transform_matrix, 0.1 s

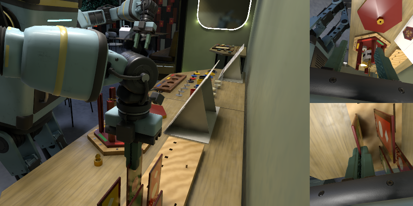R 457 -393 159, -1 -1 -100, 96 -28 -1, 3. L 357 353 320, -13 -40 -91, 95 -32 1, 50. Base. Camera 533 -796 468, -7 93 -37, 99 10 4
right matrix: 0.280 0.960 -0.013 0.457 0.960 -0.280 -0.006 -0.393 -0.010 -0.011 -1.000 0.159; gripper: 0.003
left matrix: 0.297 0.946 -0.130 0.357 0.857 -0.324 -0.401 0.353 -0.421 0.008 -0.907 0.320; gripper: 0.050
base: 0.000 0.000 0.000

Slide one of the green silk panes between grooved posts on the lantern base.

right matrix: 0.282 0.959 -0.006 0.458 0.959 -0.282 -0.007 -0.393 -0.008 -0.004 -1.000 0.170; gripper: 0.000
left matrix: 0.297 0.946 -0.129 0.357 0.857 -0.324 -0.401 0.353 -0.421 0.008 -0.907 0.320
